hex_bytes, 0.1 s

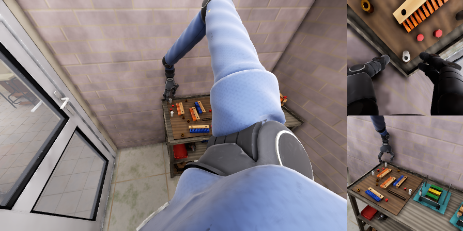R -30 656 909, 0 100 0, -57 0 -82, 74, tips 0 -51 177, 15 46 178, -15 46 178. Base. Head -46 44. Camera 735, 0 71 71, 100 0 0

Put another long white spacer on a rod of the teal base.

7FF80382F800800800A3A8008438008007CF8008007D1800800800800800800
